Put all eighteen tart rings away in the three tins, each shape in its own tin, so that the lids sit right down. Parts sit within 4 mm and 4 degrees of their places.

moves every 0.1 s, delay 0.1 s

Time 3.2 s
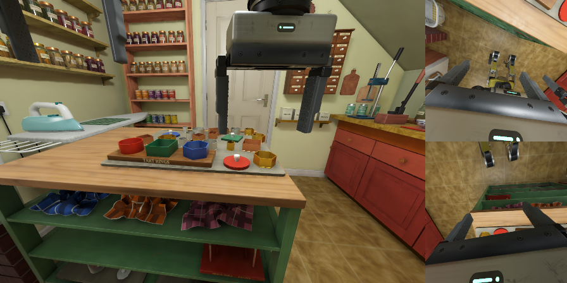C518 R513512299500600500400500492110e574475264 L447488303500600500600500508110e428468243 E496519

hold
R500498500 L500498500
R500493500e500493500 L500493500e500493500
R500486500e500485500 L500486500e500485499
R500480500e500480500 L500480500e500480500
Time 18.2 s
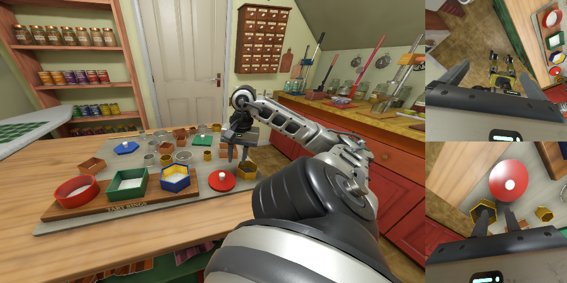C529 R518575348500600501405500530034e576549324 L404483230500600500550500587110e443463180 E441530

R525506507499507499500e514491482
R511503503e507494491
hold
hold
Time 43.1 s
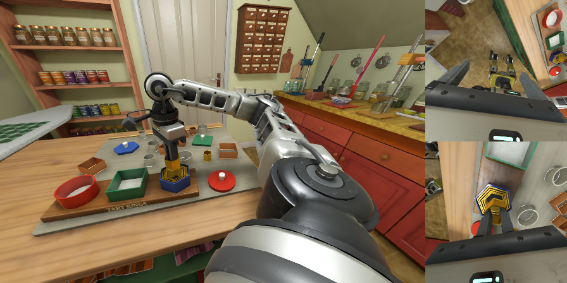C529 R464566335500600501432499574019e532531349 L404483230500600500550500587110e443463180 E441530

R500509500
hold
R500501500
hold
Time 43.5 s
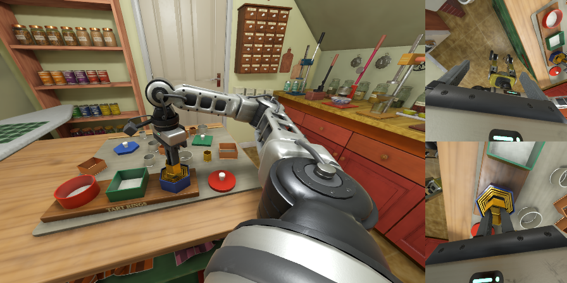C529 R464569335500600500432500574019e532532349 L404483230500600500550500587110e443463180 E441530

hold
hold
R500504500500499500500e501496499
R500510500e503500500
R500521500e503504499
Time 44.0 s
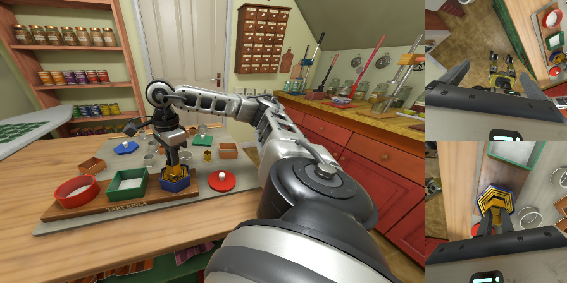C529 R464570335501600500432500573019e532531349 L404483230500600500550500587110e443463180 E441530

R500530500
R500524500
R500513500
R500505500
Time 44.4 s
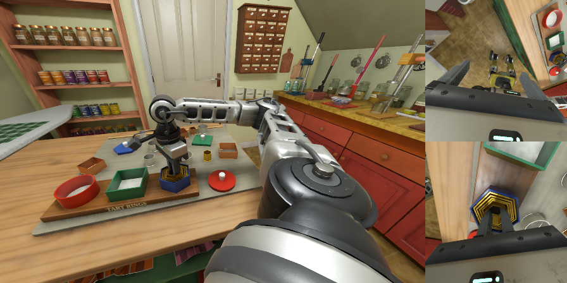C529 R464579335501600500432500573019e534533349 L404483230500600500550500587110e443463180 E441530

hold
hold
R500501500500500500491
hold
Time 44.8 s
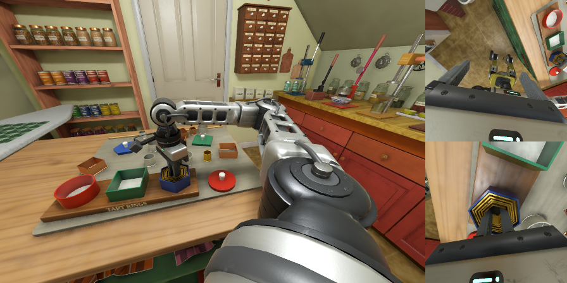C529 R464581335500600500432500573010e534533349 L404483230500600500550500587110e443463180 E441530

hold
hold
R500489500
R500471500
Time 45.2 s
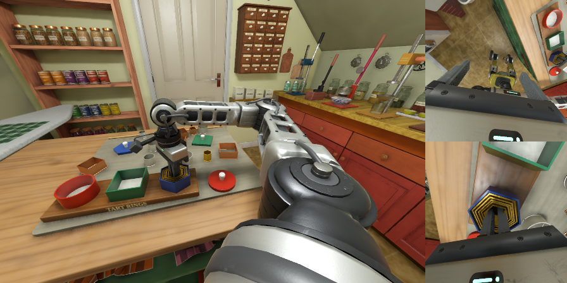C529 R464579335500600500432500573009e534533349 L404483230500600500550500587110e443463180 E441530

R504468506
R511482516500502500500
R519496529500504500536
R525501539500505500500
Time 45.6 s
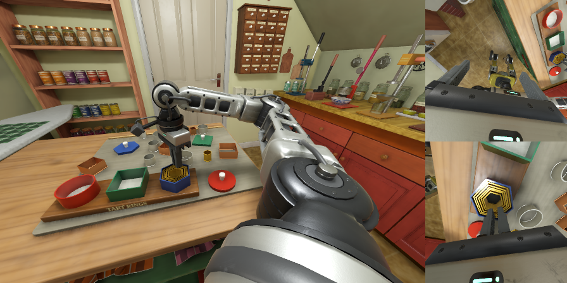C529 R468571342500600500434500575015e538532348 L404483230500600500550500587110e443463180 E441530

R528504544500505500500
R529506545500505500500
R529509544500505500500
R528512544501505500500
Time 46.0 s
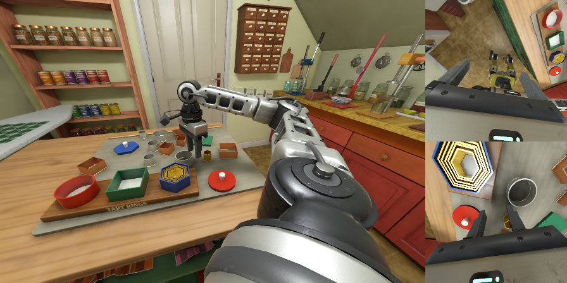C529 R479573359500600499439500579045e547533346 L404483230500600500550500587110e443463180 E441530

R524513537501505500500
R517511526501504500500
R510506515
R504502506
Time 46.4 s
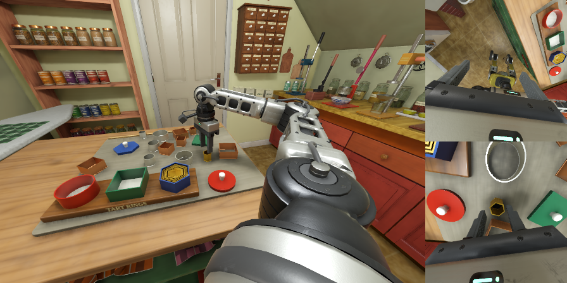C529 R488578373500600500444500583045e553533343 L404483230500600500550500587110e443463180 E441530

hold
hold
R500508500
R500516500
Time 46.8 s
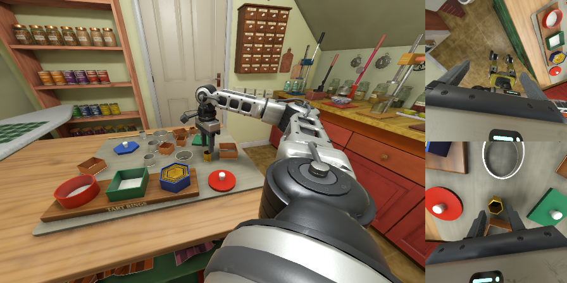C529 R488579374500600501444499583045e553533343 L404483230500600500550500587110e443463180 E441530

R500515500
R500510500
R500504500500501500500
hold
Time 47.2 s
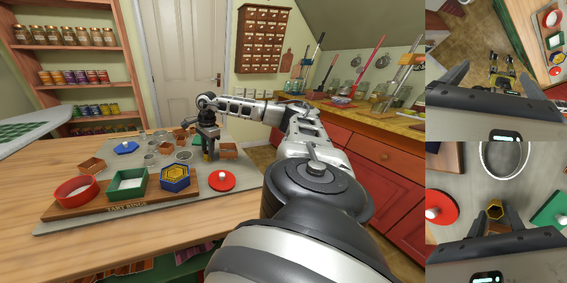C529 R488584374500600501444499583045e553534343 L404483230500600500550500587110e443463180 E441530

hold
R500500500500500500487
hold
hold
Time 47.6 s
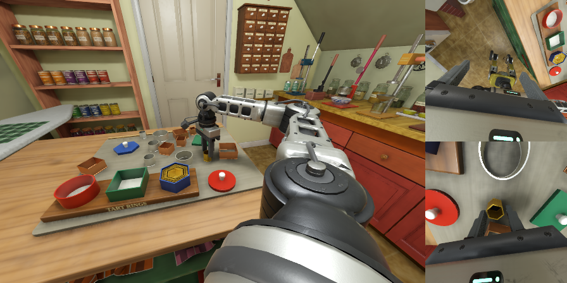C529 R488584374500600501445499583033e553534343 L404483230500600500550500587110e443463180 E441530

hold
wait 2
R500477500
R499457498
R493462489500498500500
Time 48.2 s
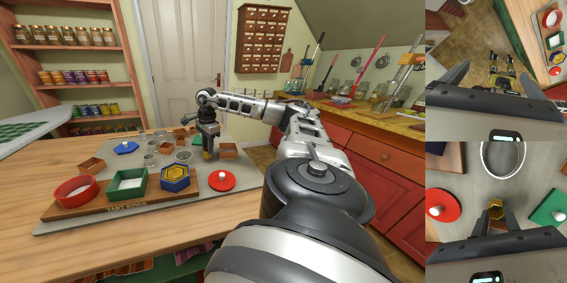C529 R488577374500600501445499583034e553534343 L404483230500600500550501587110e443463180 E441530

R486479478500497500500
R478486468499496499500
R474485460499495499500
R471486456500495500500e481494507 Le500500499
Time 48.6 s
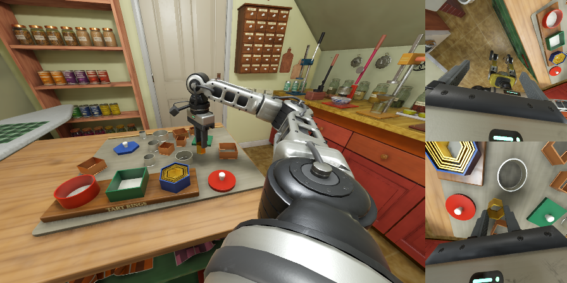C529 R480566360500600500440500580034e547533345 L404483230500600500550501587110e443463180 E441530

R471489455500495500500
R471492455500495500500
R472496457499495500500
R478498467499496500500
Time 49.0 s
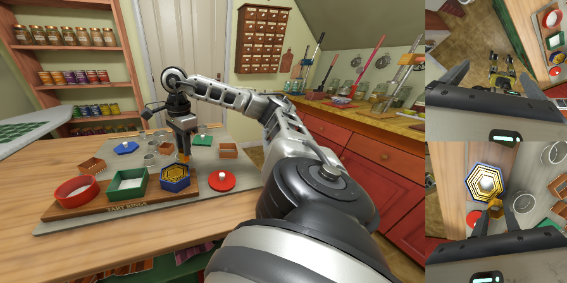C529 R469563343500600501435500576034e539530348 L404483230500600500550500587110e443463180 E441530

R486501478500497501500
R493507489
R498512497
R500510500499500500500
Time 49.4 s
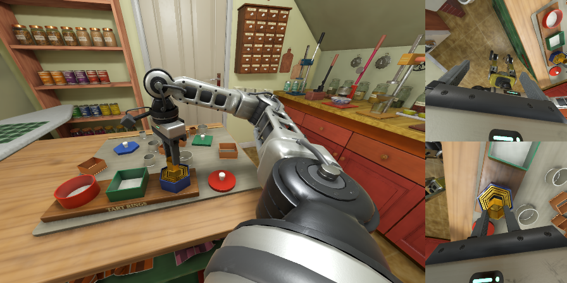C529 R464564335500600501432499573034e531530349 L404483230500600500550500587110e443463180 E441530

hold
hold
hold
R500504501
R501510502
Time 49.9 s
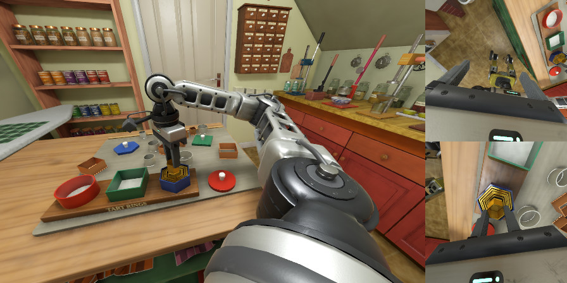C529 R464566335500600500432500573034e532531349 L404483230500600500550500587110e443463180 E441530

R501519501
R501524500
R500520500
R500512500
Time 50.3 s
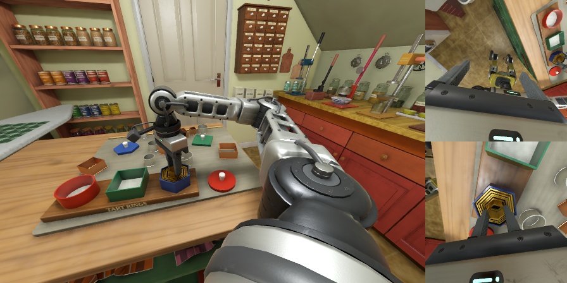C529 R464575335500600500432500573034e534533349 L404483230500600500550500587110e443463180 E441530

R500505500
R500502500
hold
hold
R500502500501500500505
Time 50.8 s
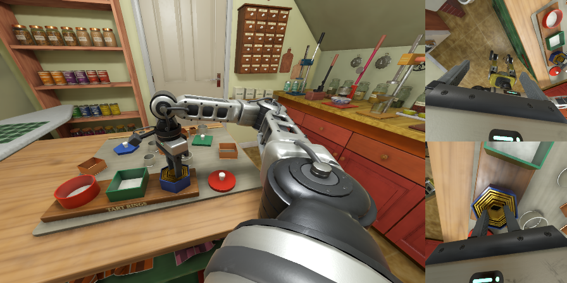C529 R464576335500600500432500573034e534533349 L404483230500600500550500587110e443463180 E441530

hold
R500502500500500500500
hold
R500496500
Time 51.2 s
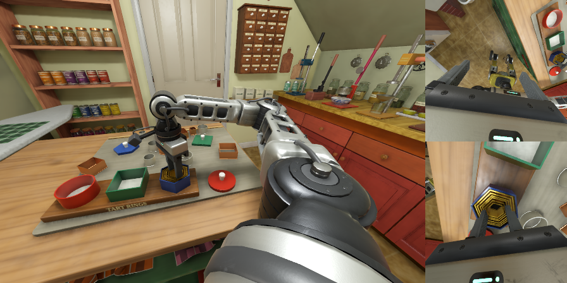C529 R464576335500600500432500573039e534533349 L404483230500600500550500587110e443463180 E441530

R500486500
R507482508500504500500
R521488521500509500500
R533496533500514500505
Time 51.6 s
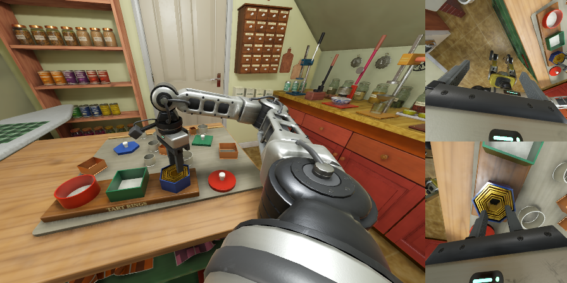C529 R466571338500600500435500576039e535532349 L404483230500600500550500587110e443463180 E441530

R538499539500516500500
R539501540500516500500
R539503540499517499500
R540505541499517499500
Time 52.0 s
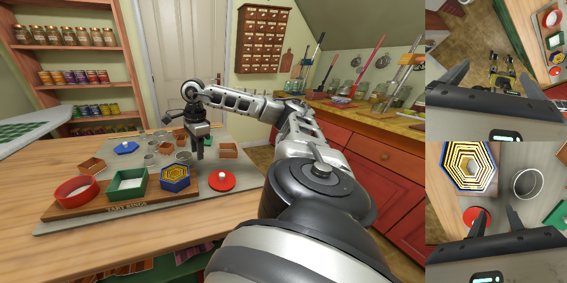C529 R482571354500600500455500589044e550533344 L404483230500600500550500587110e443463180 E441530

R540506541500517500500
R539508540500517500500
R539509539500517499500e513502493
R536510537500516499500e510503494
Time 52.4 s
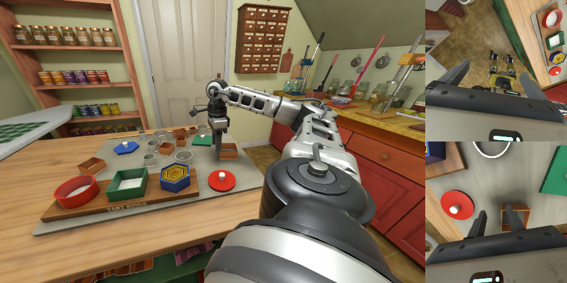C529 R501574375500600498482502598044e562533338 L404483230500600500550500587110e443463180 E441530

R532511532500514500500e507501496
R522508522500509500500e504500498
R510503510501504500500
hold
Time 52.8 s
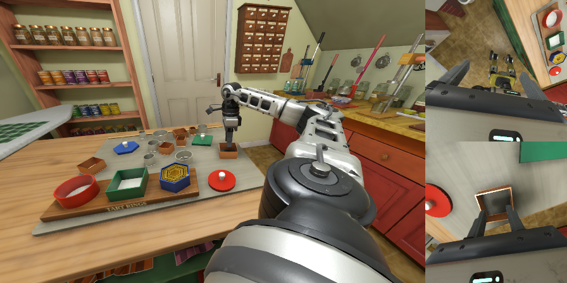C529 R511577384500600498497502600044e563533337 L404483230500600500550500587110e443463180 E441530

R499500500
hold
R500508500
R500521500500501500500
